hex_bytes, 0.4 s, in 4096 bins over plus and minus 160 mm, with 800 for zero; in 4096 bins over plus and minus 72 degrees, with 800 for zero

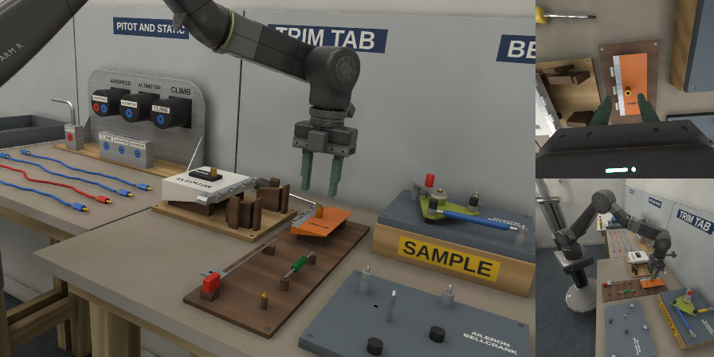R 119 243 781, 0 100 0, 87 0 -49, 46. Base. Camera 345, 2 29 96, 100 -8 0

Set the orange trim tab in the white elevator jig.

80B8558B77FB80C80E95A800800800
